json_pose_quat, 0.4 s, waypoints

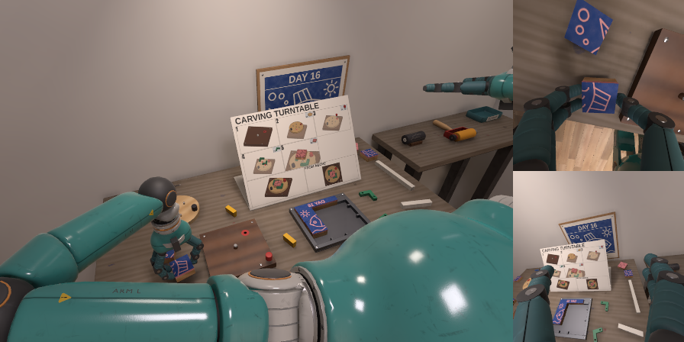R 337 -323 1218, 94 15 -31, 10 -98 -17, 126, tips 0 -75 146, 12 74 147, -12 74 147. L 365 361 871, 1 0 -100, 19 -98 1, 44, tips 0 32 146, 12 -29 146, -12 -29 147. Base. Camera -111 316 1471, 76 -26 -59, -35 -94 -4
{"right": {"position": [0.337, -0.323, 1.218], "rotation": [0.099, -0.808, 0.008, -0.581], "gripper": 0.126, "thumb": [0.000, -0.075, 0.146], "index": [0.012, 0.074, 0.147], "middle": [-0.012, 0.074, 0.147]}, "left": {"position": [0.365, 0.361, 0.871], "rotation": [0.003, 0.996, 0.095, 0.005], "gripper": 0.044, "thumb": [0.000, 0.032, 0.146], "index": [0.012, -0.029, 0.146], "middle": [-0.012, -0.029, 0.147]}, "base": [0.000, 0.000, 0.000]}

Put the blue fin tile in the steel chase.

{"right": {"position": [0.337, -0.323, 1.217]}, "left": {"position": [0.370, 0.269, 0.904], "rotation": [0.027, 0.972, 0.233, 0.011], "gripper": 0.029, "thumb": [0.000, 0.027, 0.145], "index": [0.012, -0.025, 0.145], "middle": [-0.012, -0.025, 0.146]}}
